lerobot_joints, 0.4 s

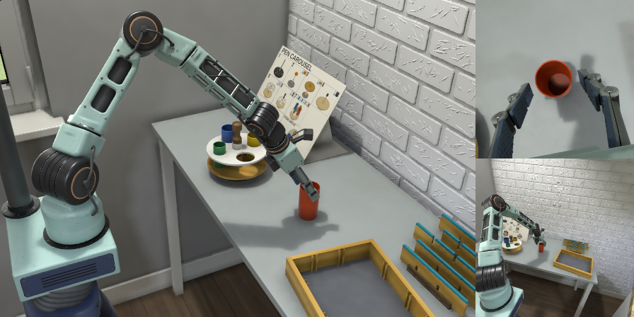R joints -36 44 -47 106 78 28 118, 650 0 107, 50 0 -86, 0 -100 0, 78. Torso joints 432. Base. Camera -19 -1025 958, 35 77 -53, 91 -41 0
{"j1.pos": -35.7, "j2.pos": 43.7, "j3.pos": -47.3, "j4.pos": 106.4, "j5.pos": 77.9, "j6.pos": 27.7, "j7.pos": 118.3, "grip.pos": 57, "t1.pos": 432.1, "forward.pos": 0.0, "left.pos": 0.0, "turn_left.pos": 0.0}

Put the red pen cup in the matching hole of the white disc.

{"j1.pos": -34.7, "j2.pos": 44.4, "j3.pos": -46.2, "j4.pos": 106.0, "j5.pos": 79.3, "j6.pos": 27.2, "j7.pos": 117.1, "grip.pos": 47, "t1.pos": 432.1, "forward.pos": -0.2, "left.pos": 0.1, "turn_left.pos": 0.0}
